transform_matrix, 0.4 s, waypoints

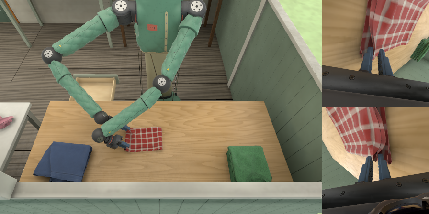R 692 -228 857, 1 72 -69, 3 -69 -72, 13. L 820 -221 851, 2 71 -70, -3 70 71, 14. Base. Camera 1388 1 2116, -57 0 -82, 0 100 1
right matrix: 1.000 0.028 0.006 0.692 0.015 -0.694 0.720 -0.228 0.024 -0.720 -0.694 0.857; gripper: 0.013
left matrix: -0.999 -0.032 0.015 0.820 -0.012 0.705 0.709 -0.221 -0.034 0.709 -0.705 0.851; gripper: 0.014
base: 0.000 0.000 0.000

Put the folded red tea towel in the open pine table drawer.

right matrix: 1.000 0.029 0.006 0.692 0.016 -0.694 0.720 -0.234 0.024 -0.720 -0.694 0.861; gripper: 0.016
left matrix: -0.999 -0.032 0.015 0.818 -0.012 0.705 0.709 -0.221 -0.033 0.708 -0.705 0.851; gripper: 0.017
